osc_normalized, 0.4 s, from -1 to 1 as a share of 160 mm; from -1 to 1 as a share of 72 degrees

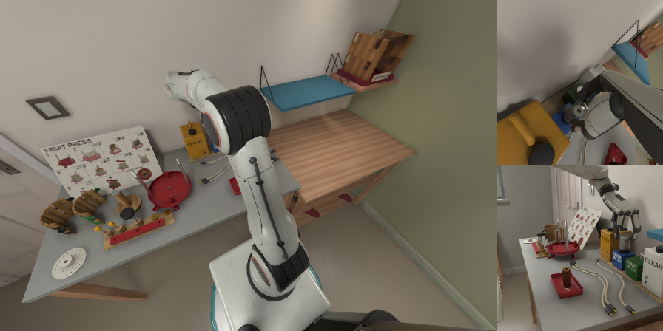R 704 -71 151, 1 0 -100, 29 -96 0, 39, tips 20 35 176, 34 96 178, 9 96 178, -14 61 79, -31 59 72. Camera 10 119 666, 57 -32 -76, -48 -88 0

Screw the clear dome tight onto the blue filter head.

[0.003, -0.003, -0.001, 0.004, 0.004, 0.074, 0.34, -0.006, -0.057, 0.007, 0.003, 0.033, 0.004, 0.000, 0.041, 0.009, 0.002, -0.007, 0.001, 0.000, 0.000, 0.000]
